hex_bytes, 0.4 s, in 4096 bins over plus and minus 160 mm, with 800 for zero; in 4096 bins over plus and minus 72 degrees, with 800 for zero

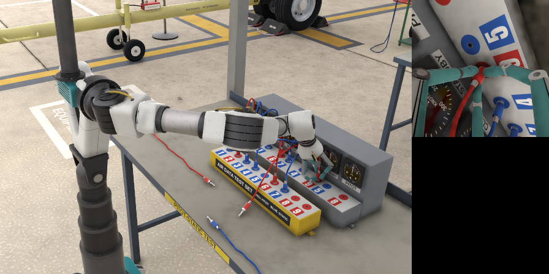R 418 933 1362, 35 90 27, -88 22 42, 10, tips 0 -10 197, 8 7 195, -13 2 199. Base. Camera 1020, 0 49 87, 100 -1 0

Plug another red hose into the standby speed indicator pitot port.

7C17D5768800800800D15800800800800800800800800800800800800
